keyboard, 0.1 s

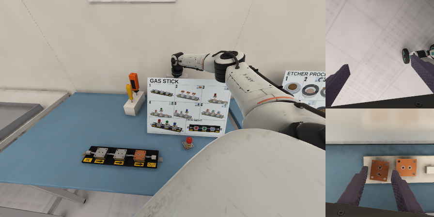R 93 447 668, 3 99 14, 98 0 -22, 49. L -547 160 -220, 0 100 0, 75 0 66, 128. Base. Head -41 41. Camera 1370, 0 66 75, 100 0 0

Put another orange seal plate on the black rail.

-
